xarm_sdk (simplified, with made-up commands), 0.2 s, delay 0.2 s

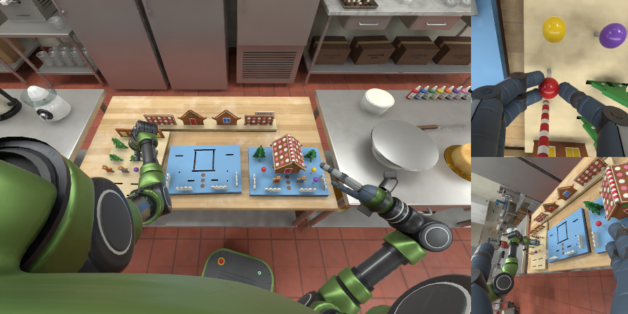R 417 -191 1269, 57 74 -36, 22 -56 -80, 126, tips 0 -75 146, 12 74 147, -12 74 147. L 480 575 927, 0 -1 -100, -22 97 -1, 15, tips 0 18 144, 12 -14 146, -12 -15 146. Base. Camera 99 19 1795, 49 13 -86, 26 -97 0
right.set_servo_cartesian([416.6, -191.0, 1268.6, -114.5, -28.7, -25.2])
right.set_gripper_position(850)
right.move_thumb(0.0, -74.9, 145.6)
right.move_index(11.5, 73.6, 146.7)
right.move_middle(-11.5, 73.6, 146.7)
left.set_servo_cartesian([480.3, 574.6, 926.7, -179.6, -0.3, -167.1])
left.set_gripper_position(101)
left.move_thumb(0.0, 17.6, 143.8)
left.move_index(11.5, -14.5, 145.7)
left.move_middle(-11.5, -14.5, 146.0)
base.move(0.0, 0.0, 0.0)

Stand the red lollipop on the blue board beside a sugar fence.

right.move_thumb(0.0, -74.8, 145.6)
left.set_servo_cartesian([479.7, 573.9, 941.4, -179.6, -0.4, -167.1])
left.set_gripper_position(3)
left.move_thumb(0.0, 4.2, 138.2)
left.move_index(11.5, -4.4, 141.7)
left.move_middle(-11.5, -3.4, 141.7)
